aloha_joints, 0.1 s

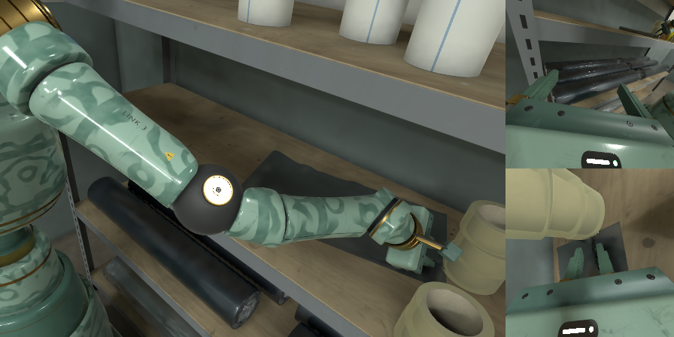R joints 28 54 -6 46 62 -35 -117, 519 -745 935, 67 -41 -62, -73 -23 -64, 25. L joints -23 63 -62 88 23 83 137, 157 311 825, 82 -56 -11, -57 -82 -4, 110. Torso joints 399. Camera -99 -738 1397, 68 50 -54, 64 -76 11
[-0.405, 1.096, -1.089, 1.528, 0.395, 1.455, 2.383, 1.00, 0.497, 0.943, -0.103, 0.800, 1.075, -0.612, -2.049, 0.23, 0.399]

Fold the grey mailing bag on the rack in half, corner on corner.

[-0.405, 1.096, -1.089, 1.528, 0.395, 1.455, 2.383, 1.00, 0.380, 0.978, -0.067, 0.929, 1.037, -0.632, -1.922, 0.23, 0.399]
